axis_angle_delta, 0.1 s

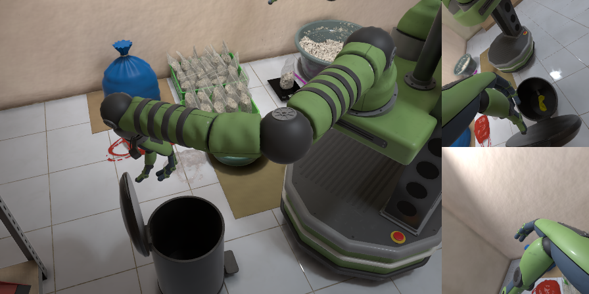R 609 -73 769, 45 88 -18, 90 -44 6, 118, tips 15 -28 141, 23 110 144, 6 110 144. L 364 718 624, 19 22 -96, 39 88 28, 41, tips 15 -13 147, 23 -69 144, 6 -69 144. Camera -245 1122 1463, 46 -52 -72, -75 -66 0

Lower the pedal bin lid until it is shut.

right position: 0.0 0.0 0.0; rotation: 0.77 0.60 0.21 0.1
left position: 1.9 3.0 0.8; rotation: 0.84 0.14 -0.53 8.9; gripper: 4.1; thumb: 0.0 0.0 0.0; index: 0.0 0.0 0.0; middle: 0.0 0.0 0.0
